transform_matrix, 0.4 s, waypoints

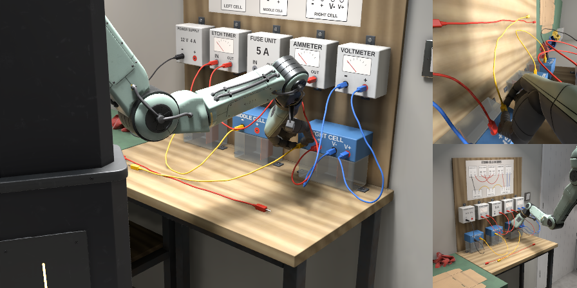R 336 -637 101, 15 -73 -67, 78 51 -38, 3, tips 20 40 129, 25 70 130, 8 54 76, -14 51 67. Base. Camera -955 -41 592, 91 -26 -33, -27 -96 0
matrix: -0.613 0.776 0.148 0.336 0.466 0.506 -0.726 -0.637 -0.638 -0.376 -0.672 0.101; gripper: 0.003; thumb: 0.020 0.040 0.129; index: 0.025 0.070 0.130; middle: 0.008 0.054 0.076; ring: -0.014 0.051 0.067
base: 0.000 0.000 0.000

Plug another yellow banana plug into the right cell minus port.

matrix: -0.623 0.782 0.015 0.322 0.608 0.496 -0.620 -0.619 -0.492 -0.377 -0.784 0.095; gripper: 0.009; thumb: 0.022 0.036 0.128; index: 0.024 0.075 0.130; middle: 0.008 0.052 0.086; ring: -0.014 0.050 0.075
